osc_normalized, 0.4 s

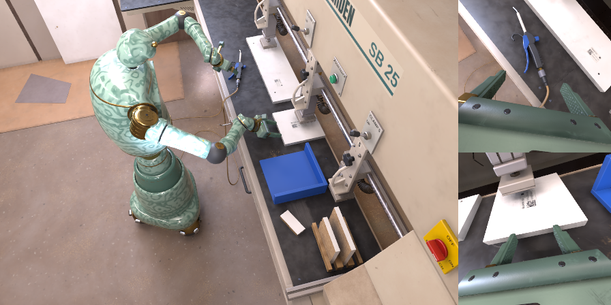R 657 -158 919, 86 0 -51, 0 -100 0, 72. L 494 220 1036, 43 37 -82, 64 -77 0, 110. Base. Camera 212 -1251 2379, 10 57 -82, 97 -23 -4

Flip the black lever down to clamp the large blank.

[-0.248, 0.007, 0.377, 0.007, -0.089, -0.032, 0.69, 0.000, 0.000, 0.000, 0.000, 0.000, 0.000, -1.00, 0.002, 0.000, 0.000]
